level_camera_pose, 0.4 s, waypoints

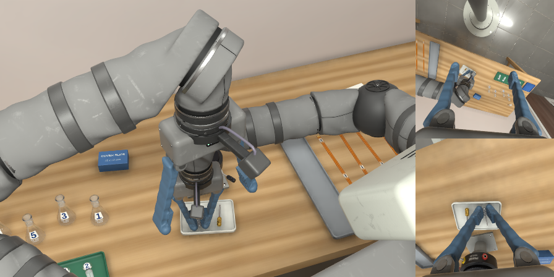R -42 953 684, 0 100 0, -98 0 -20, 8. L -17 598 464, 0 100 0, -87 0 -50, 124. Camera 970, -2 71 70, 100 2 0
R489738421500600500402500480008 L496650366500600500413500450124

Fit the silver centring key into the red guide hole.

R488727420500600500400500503006
